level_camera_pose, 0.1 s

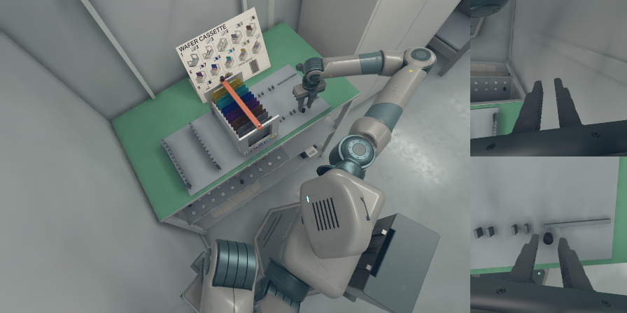R 211 1040 656, 0 100 0, 95 0 32, 33. L -159 644 -61, -40 90 -18, -54 -39 -74, 20. Base. Camera 1948, -11 92 37, 99 12 0
R553760414500600500595500532033 L460661235460590482446461426020 B500500500

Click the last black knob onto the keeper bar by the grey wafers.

R553766414500600500595500530033
